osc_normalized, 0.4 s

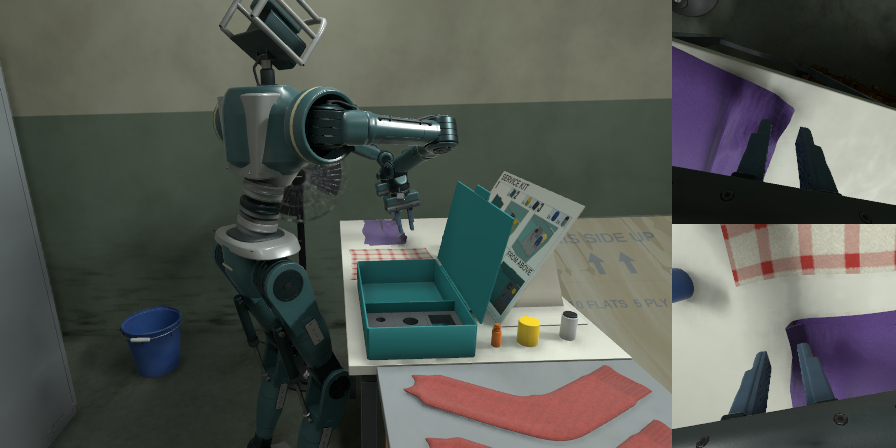R 477 -81 872, 17 -8 -98, -84 51 -19, 28. L 622 116 870, 16 -12 -98, 84 -51 20, 26. Base. Camera -571 -1071 1309, 58 76 -28, 79 -61 -3

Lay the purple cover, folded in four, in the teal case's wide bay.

[0.064, 0.127, 0.077, 0.028, 0.049, 0.424, 0.49, -0.210, -0.021, 0.084, -0.026, 0.061, 0.420, 0.49, 0.000, 0.000, 0.000]
